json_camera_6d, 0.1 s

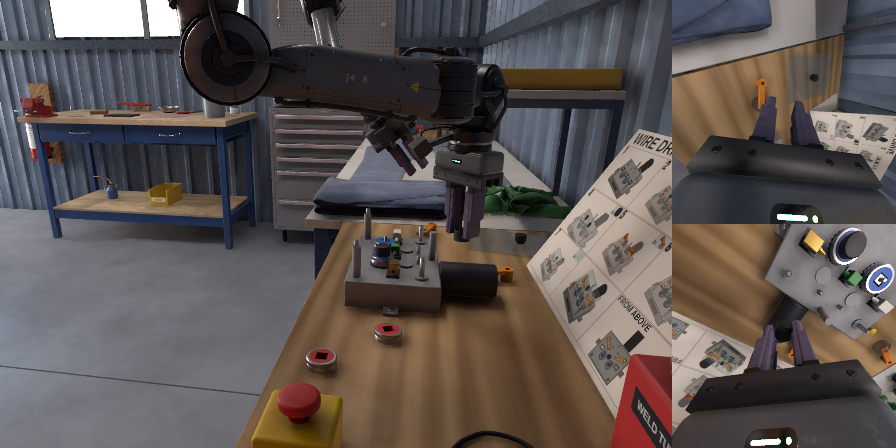R 200 5 739, 0 95 31, -56 -25 79, 24. L 179 -130 1044, 61 78 15, 67 -40 -62, 24. Base. Camera 359, 0 -95 -31
{"right": {"position": [0.200, 0.005, 0.739], "rotation": [-0.828, 0.175, -0.532, -0.560, -0.253, 0.789], "gripper": 0.024}, "left": {"position": [0.179, -0.130, 1.044], "rotation": [0.424, -0.477, 0.770, 0.672, -0.405, -0.620], "gripper": 0.024}, "base": [0.000, 0.000, 0.000]}

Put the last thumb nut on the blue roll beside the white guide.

{"right": {"position": [0.167, -0.015, 0.766], "rotation": [-0.587, 0.254, -0.769, -0.810, -0.179, 0.559], "gripper": 0.001}, "left": {"position": [0.179, -0.130, 1.044], "rotation": [0.423, -0.478, 0.770, 0.671, -0.405, -0.621], "gripper": 0.024}, "base": [0.000, 0.000, 0.000]}
